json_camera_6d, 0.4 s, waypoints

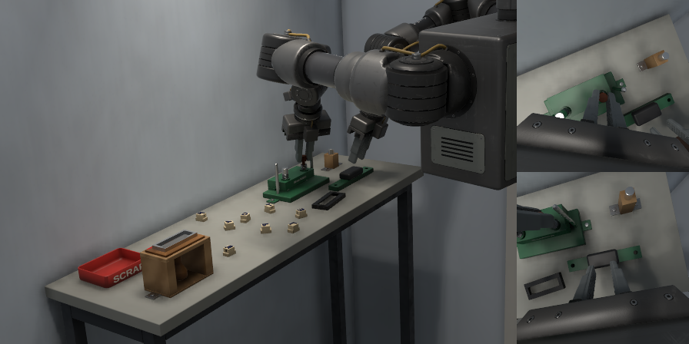R 249 -41 2167, -24 83 51, 61 -28 74, 27. L 114 -41 2167, -4 77 64, 96 -15 24, 14. Camera 712, -7 -95 -31
{"right": {"position": [0.249, -0.041, 2.167], "rotation": [-0.758, -0.485, 0.435, 0.607, -0.282, 0.743], "gripper": 0.027}, "left": {"position": [0.114, -0.041, 2.167], "rotation": [-0.276, -0.620, 0.734, 0.960, -0.147, 0.237], "gripper": 0.014}}

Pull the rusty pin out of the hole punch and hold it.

{"right": {"position": [0.249, -0.040, 2.167], "rotation": [-0.765, -0.479, 0.430, 0.599, -0.286, 0.748], "gripper": 0.027}, "left": {"position": [0.101, -0.103, 2.136], "rotation": [-0.277, -0.620, 0.734, 0.960, -0.146, 0.239], "gripper": 0.000}}
